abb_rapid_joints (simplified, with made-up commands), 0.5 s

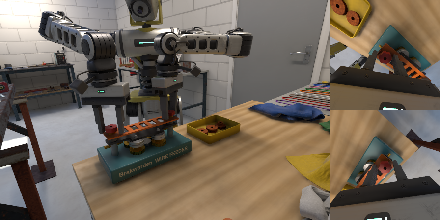R joints 102 15 -115 66 -70 76 54, 545 -94 126, -1 0 -100, -14 -99 0, 44. L joints 84 25 -85 94 85 -93 -54, 449 69 125, 0 0 -100, 84 -55 0, 44. Torso joints 395. Base. Camera 1008 39 327, -95 3 -32, 5 100 -5
T_ROB_R: MoveAbsJ [101.8,15.1,-114.9,66.0,-69.9,75.5,54.0], v10, fine, tool0;
T_ROB_R: g_MoveTo 43.5;
T_ROB_L: MoveAbsJ [83.9,25.0,-84.9,94.1,84.8,-92.9,-54.4], v10, fine, tool0;
T_ROB_L: g_MoveTo 43.5;
Set_torso [395.4];
Set_base [0.0,0.0,0.0];

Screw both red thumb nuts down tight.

T_ROB_R: MoveAbsJ [98.9,16.4,-109.2,66.3,-75.0,78.4,-11.3], v50, fine, tool0;
T_ROB_L: MoveAbsJ [82.8,25.0,-83.3,94.1,83.8,-94.1,11.9], v20, fine, tool0;
Set_base [0.1,0.0,0.0];
